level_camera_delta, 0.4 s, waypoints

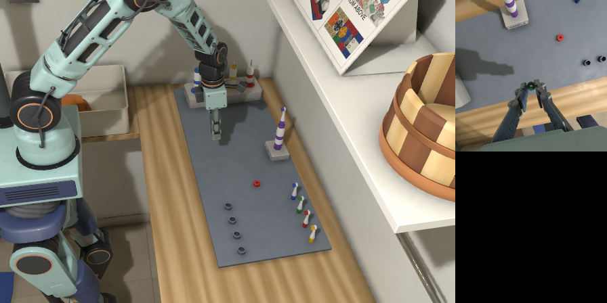R 27 1000 1133, 8 100 2, 22 0 -97, 19. Base. Camera 1132, 4 69 72, 100 -6 0

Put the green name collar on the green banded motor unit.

R497449640500500500494 B500500500
